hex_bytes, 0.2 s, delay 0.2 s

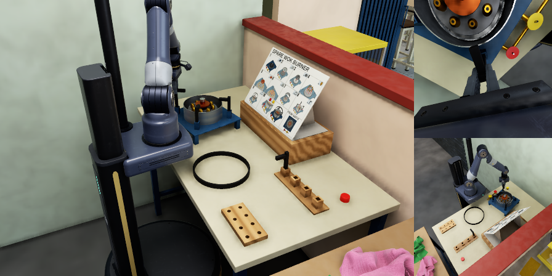R -174 777 1705, 1 100 0, -19 0 -98, 14. Base. Camera 965, -1 53 85, 100 2 0

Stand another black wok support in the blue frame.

7FD7FE8B5800800800FFF800800800
